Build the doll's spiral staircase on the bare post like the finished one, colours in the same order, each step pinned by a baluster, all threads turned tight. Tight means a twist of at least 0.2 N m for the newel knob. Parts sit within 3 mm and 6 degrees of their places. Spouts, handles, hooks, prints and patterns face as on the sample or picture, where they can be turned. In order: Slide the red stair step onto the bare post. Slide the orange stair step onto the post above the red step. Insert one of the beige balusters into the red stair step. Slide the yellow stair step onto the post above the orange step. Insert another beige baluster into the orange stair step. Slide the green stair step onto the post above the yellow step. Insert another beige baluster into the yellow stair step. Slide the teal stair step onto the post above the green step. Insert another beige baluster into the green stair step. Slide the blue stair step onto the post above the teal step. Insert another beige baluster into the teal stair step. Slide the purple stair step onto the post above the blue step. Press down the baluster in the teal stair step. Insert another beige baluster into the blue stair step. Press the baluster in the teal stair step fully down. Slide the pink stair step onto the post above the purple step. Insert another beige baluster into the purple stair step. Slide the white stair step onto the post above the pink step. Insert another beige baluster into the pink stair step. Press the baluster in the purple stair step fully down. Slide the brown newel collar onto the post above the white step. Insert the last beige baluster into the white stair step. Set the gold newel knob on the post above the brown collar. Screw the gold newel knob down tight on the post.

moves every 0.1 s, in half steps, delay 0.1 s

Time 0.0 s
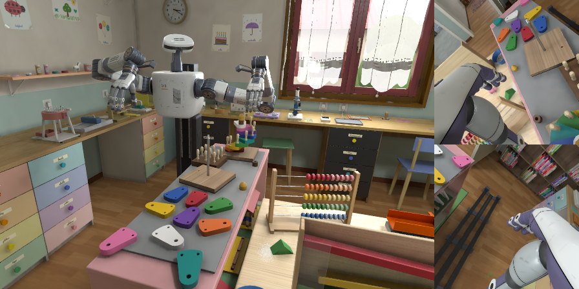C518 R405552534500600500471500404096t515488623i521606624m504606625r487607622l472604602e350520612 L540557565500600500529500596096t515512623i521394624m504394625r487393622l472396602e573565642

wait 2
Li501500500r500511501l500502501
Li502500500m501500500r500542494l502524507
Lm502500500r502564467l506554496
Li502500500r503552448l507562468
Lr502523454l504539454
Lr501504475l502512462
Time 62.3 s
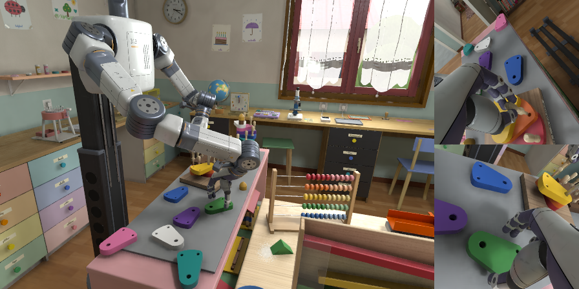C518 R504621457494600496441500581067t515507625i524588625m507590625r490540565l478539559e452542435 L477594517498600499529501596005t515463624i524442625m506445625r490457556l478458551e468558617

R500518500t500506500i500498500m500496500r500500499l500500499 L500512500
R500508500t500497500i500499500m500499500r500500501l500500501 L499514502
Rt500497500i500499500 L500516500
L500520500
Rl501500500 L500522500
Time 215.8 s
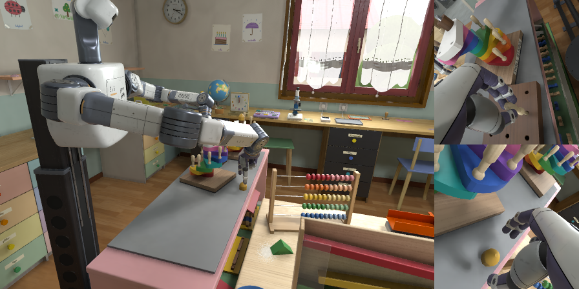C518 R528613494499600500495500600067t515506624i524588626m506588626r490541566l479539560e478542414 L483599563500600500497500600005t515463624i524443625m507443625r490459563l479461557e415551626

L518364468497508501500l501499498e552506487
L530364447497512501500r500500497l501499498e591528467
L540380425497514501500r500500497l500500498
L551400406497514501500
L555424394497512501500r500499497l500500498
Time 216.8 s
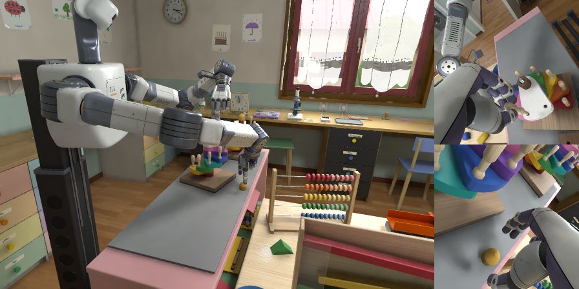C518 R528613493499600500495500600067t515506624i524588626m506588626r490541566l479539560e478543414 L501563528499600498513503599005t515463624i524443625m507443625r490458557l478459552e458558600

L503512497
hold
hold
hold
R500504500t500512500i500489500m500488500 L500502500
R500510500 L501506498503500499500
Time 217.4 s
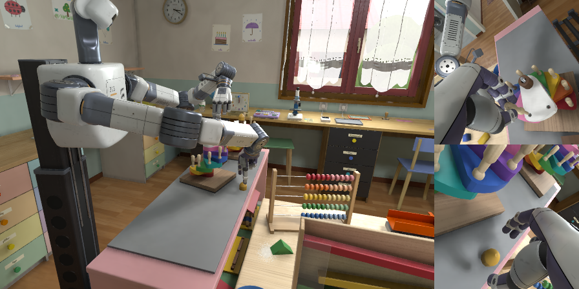C518 R528613493499600500495500600067t515506624i524588626m506587626r490541566l479539560e478543414 L502564528499600497513503599005t515463624i524443625m507443625r490458557l478459552e458559600

R500522500t500511500i500489500 L501512498
R503534499t500503500i500499500m500498499 L499516497504500499500
R503542499t500502500i500498500m500498500 L501520498
R500540500i500497499m500497499 L501520498
R500530500499502497500t500506499i500494499m500495499r500500498l500500498 L500520500
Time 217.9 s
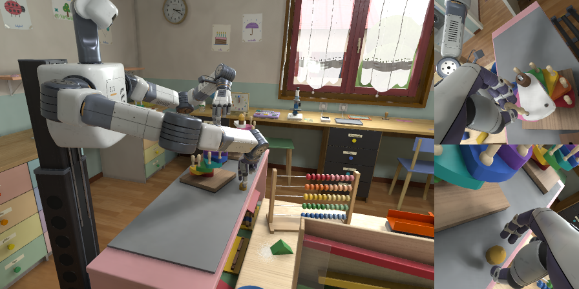C518 R528620493499600500495500600044t515518625i524577626m506576626r490541566l479539560e478548416 L502568528500600500513500599005t515463624i524443625m507443625r490458557l478459552e458560600

R500516500t500501500i500499500m500500499r500500501l501500500 L499522502
R500506500500500500500m500502500 L499522502
Rl500500501 L502516501
Ri500501500 Lt502489496m499503499r500499499l500499499
L502510501
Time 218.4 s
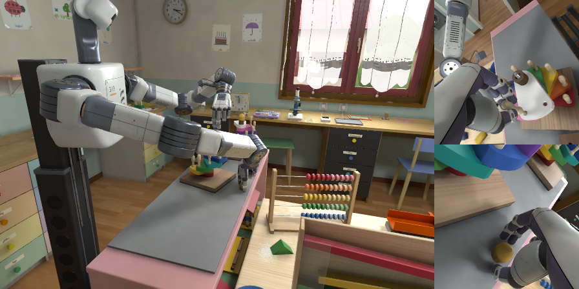C518 R528623493500600500495500600040t515519625i524574625m506575625r490541566l479539560e478549416 L502571527500600499513501599004t515463624i524443625m506445624r490458557l478459552e457561600

hold
hold
hold
Lt501495499i499503499m500502500
Lt500501500i500501500m500501500
L499506502500502500500t500502500i500498500m500498500
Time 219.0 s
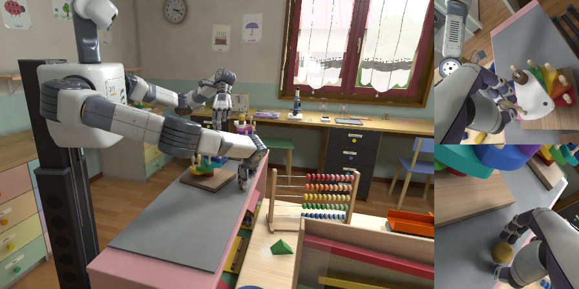C518 R528623493500600500495500600041t515519625i524575625m506575625r490541566l478539560e478549416 L502571527500600499513501599004t516462624i524442625m505444625r490457556l478458551e457561600

Lt500504500i500496500m500495500
Lt500507500i500493500m500491500r500501502l500501501
L502496501i499493499m501491500r500503503l501502505
L500478500i499496500m501495501r500502506l500501503
L501458498t499502500i499499500r500501504l501502505
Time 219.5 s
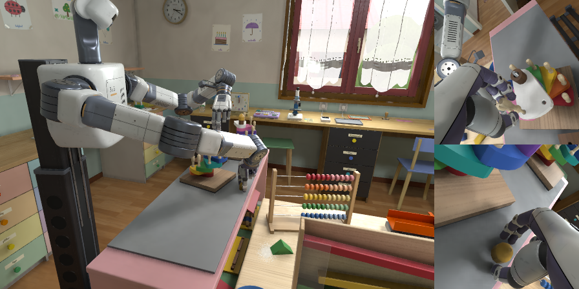C518 R528623493500600500495500600041t515519625i524575625m506575625r490541566l478539560e478549416 L502572528500600499514501599020t516470624i524435625m506435625r490459558l478459553e457561600

L498446493l500500503
L497450484i500501500r500500502
L497474473t500501500r500500502l500500502
L496500469r500500502
L497520478r500500502
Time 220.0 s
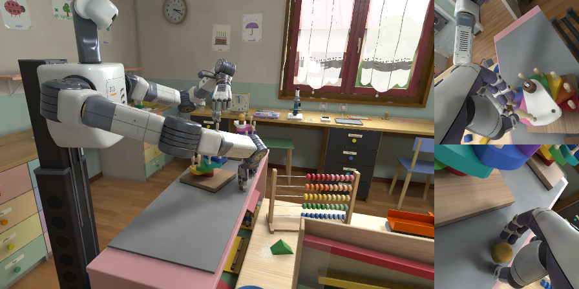C518 R528623493500600500495500600041t515519625i524575625m506575625r490541566l479539560e478549416 L501562524500600499514501599021t515471624i523435625m506435626r490460563l478460558e462558596

L498528495r500500502l501500501
L501534509r500500502
L505540515r500500502
L509542512502498501500t499504502l500501501
L509544503t498507503
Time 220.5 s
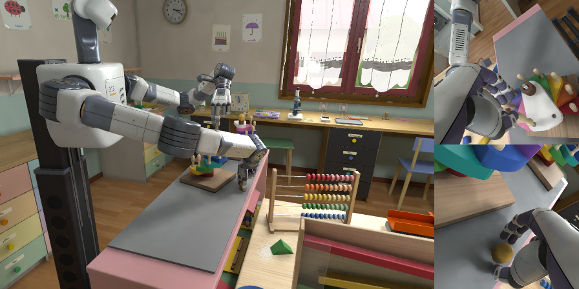C518 R528623493500600500495500600041t515519625i524575625m506575625r490541566l479539560e477549416 L501566523501600499513500599015t517464621i523435625m506435626r490460566l479460559e460560597

L508546501t497511504
L509550503t496513505
L508550503t495515505
L506552502t494518505
L504552499t494521505
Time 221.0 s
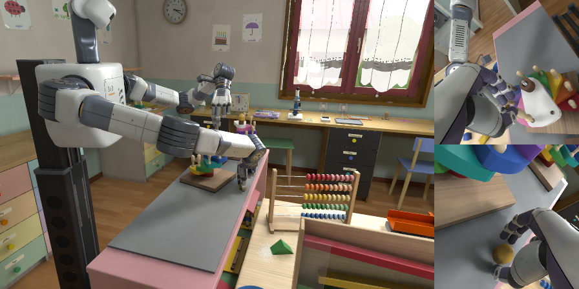C518 R527623493500600500495500600041t515519625i524575625m506575625r490541566l478539560e477549416 L501566524501600501513499599012t518462621i523435625m506435626r490460566l478461560e460559597

Lt493522505
Lt493524505
Lt493524505
Lt493525505
hold
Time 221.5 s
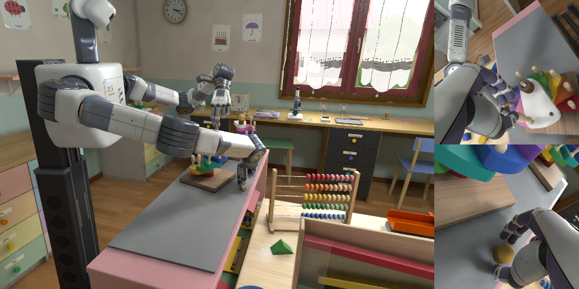C518 R528623493500600500495500600041t515519625i524575625m506575625r490541566l479539560e477550416 L501569524501600502513498599030t512480626i523435625m506435626r490460566l478461560e459561597

Lt501498500
L496496501t504486499
Lt505484498
hold
Lt503492498
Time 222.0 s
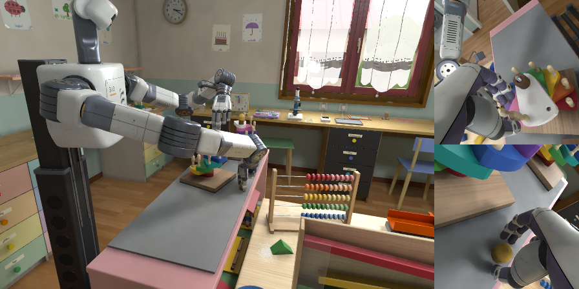C518 R528623493500600500495500600041t515519625i524575625m506575625r490541566l479539560e478549416 L502572524500600500513500599026t513476626i523435625m506435626r490460566l478461560e458562598

Lt502494498
hold
Lt501496499
hold
hold
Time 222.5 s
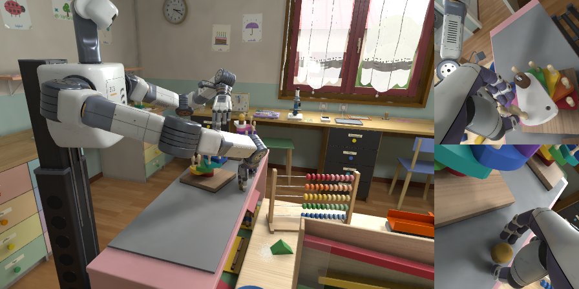C518 R528623493500600500495500600041t515519625i524575625m506575625r490541566l478539560e478549416 L502572524500600500513500599022t515472624i523435625m506435626r490460566l478461560e458562598

L502498501
L501492503
L501480503t501496500
L501468503t501497500
L498462499t501498500
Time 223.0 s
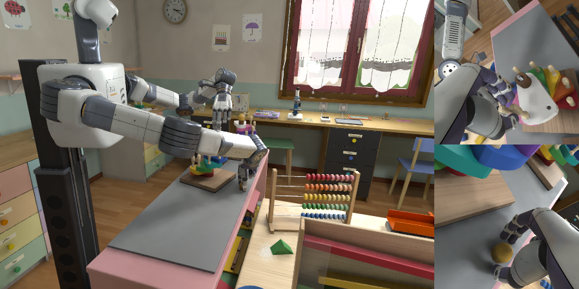C518 R528623493500600500495500600041t515519625i524575625m506575625r490541566l479539560e478549416 L502570525500600500513500599020t515469624i523435625m506435626r490460566l478461560e459561598

L495462496t501500500
L491478490t500502500
L486494485t499503500
L488504487
hold
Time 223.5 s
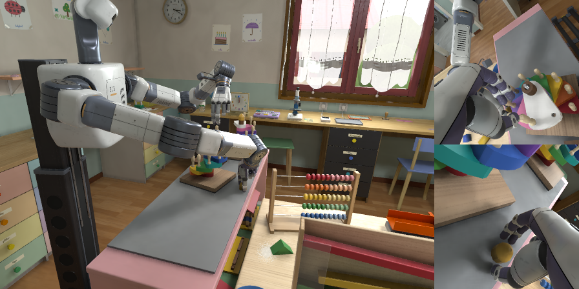C518 R528623493500600500495500600041t515519625i524575625m506575625r490541566l479539560e478549416 L500564522500600500513500599021t515470624i523435625m506435626r490460566l478461560e461559596

hold
hold
L502508501
L504514501
L504516501
L502514501
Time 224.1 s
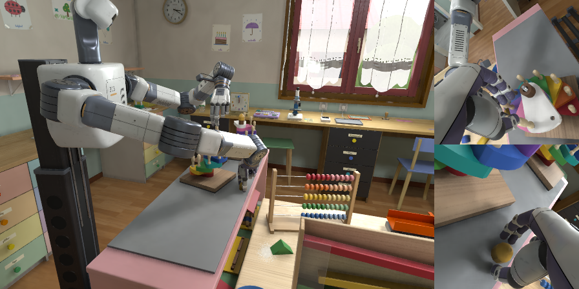C518 R528623493500600500495500600041t515519625i524575625m506575625r490541566l478539560e478549416 L500566522500600500513500599021t515471624i523435625m506435626r490460566l478461560e460560597

L500512500e494502506
L502510501e495498507
L505510504
L511512504t500500501
L511516504
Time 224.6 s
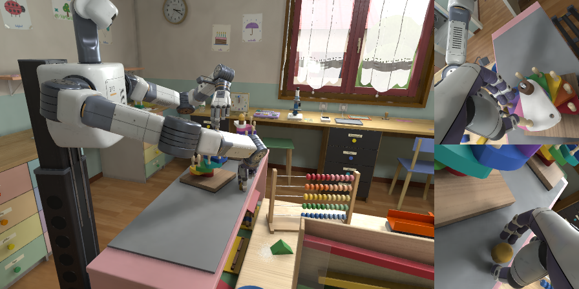C518 R528623493500600500495500600041t515519625i524575625m506575625r490541566l478539560e478549416 L501568523500600500513500599021t515470624i523435625m506435626r490460566l478461560e460559597

L508522501
L504526501t499503501
L504530501
L504528501t498505501
L502524501
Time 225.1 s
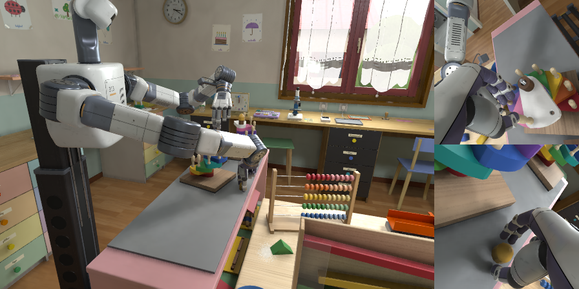C518 R528623493500600500495500600041t515519625i524575625m506575625r490541566l479539560e478549416 L502570523500600501513499599019t516469624i523435625m506435626r490460566l478461560e460560597

Lt498505501
hold
L504522501497500501500t499505501
hold
hold
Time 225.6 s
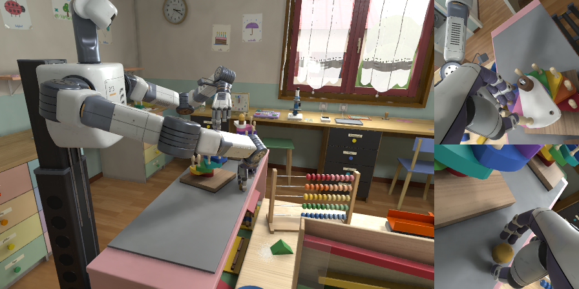C518 R528623493500600500495500600041t515519625i524575625m506575625r490541566l479539560e478549416 L502570523501600500513499599021t515471624i523435625m506435626r490460566l478461560e459560598

L504516501t499505502
L504510501
L504492501
L503476499t499505501
L505468487497496501500t500501500
L508474471500492500500t501497499
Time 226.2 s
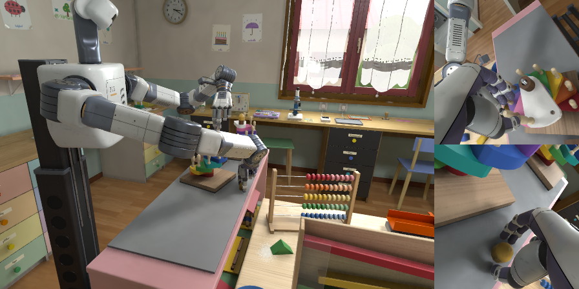C518 R528623493500600500495500600041t515519625i524575625m506575625r490541566l479539560e478549416 L502567523500600500512500599025t514475626i523435625m506435626r490460566l478461560e461559596

L516494442500482500500
L525514420500472500500
L528538410500466500500
L526554420498464499500
L517564440498470499500t500499500
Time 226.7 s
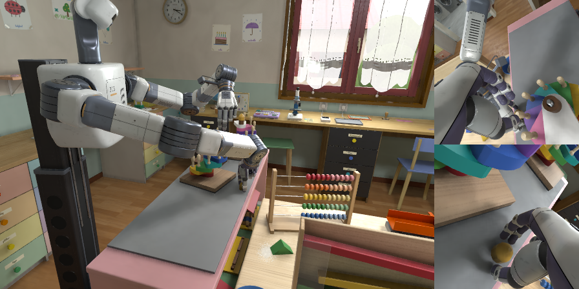C518 R528623493500600500495500600041t515519625i524575625m506575625r490541566l478539560e478549416 L508569506500600500491500600022t515472625i523435625m506435626r490460566l478461560e467561586

L510558465499478497500
L504544484501488498500
L501524496
hold
hold
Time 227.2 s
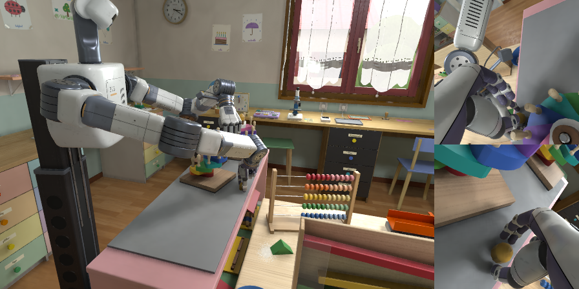C518 R528623493500600500495500600041t515519625i524575625m506575625r490541566l479539560e478549416 L510580499500600500478500598021t515471625i523435625m506435626r490460566l478461560e466566585

L500500500
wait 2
L501500504
L502500507
L503500510
L503500510
